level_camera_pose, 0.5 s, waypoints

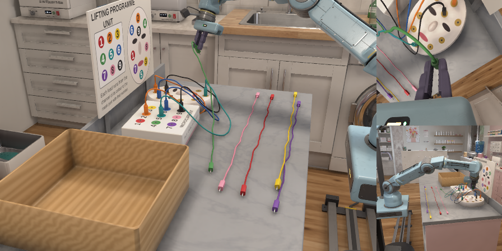R 29 361 1387, -32 89 -33, -73 0 69, 11. Base. Camera 554, 0 44 90, 100 0 0
R507590597468589467427500569011 B500500500

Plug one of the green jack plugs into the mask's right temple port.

R494594601434559454442499582000
